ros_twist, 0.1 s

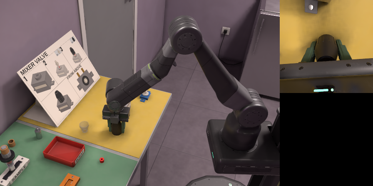R 592 -37 17, 0 0 -100, -99 12 0, 46. Camera 495 893 965, 0 -78 -62, -100 -2 2

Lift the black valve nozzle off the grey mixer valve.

twist: {linear: {x: 0.000, y: 0.000, z: 0.000}, angular: {x: 0.00, y: 0.00, z: 0.00}}
gripper: {position: 0.066}
